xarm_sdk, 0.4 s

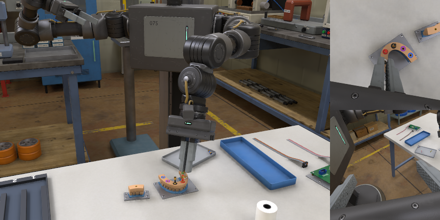R 378 -227 340, -8 90 -42, 99 13 10, 110. L 779 229 54, 41 -2 -91, -17 -98 -6, 5. Camera 1464 378 480, -89 -26 -37, -28 96 0
right.set_servo_cartesian([378.2, -226.8, 339.6, 166.1, -64.4, 110.2])
right.set_gripper_position(850)
left.set_servo_cartesian([778.7, 228.6, 54.1, -176.5, -23.8, -11.3])
left.set_gripper_position(38)

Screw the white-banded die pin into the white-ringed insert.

right.set_servo_cartesian([378.5, -226.4, 339.6, 166.2, -64.4, 110.1])
left.set_servo_cartesian([779.1, 229.4, 52.9, -161.7, -15.6, -53.4])
left.set_gripper_position(39)
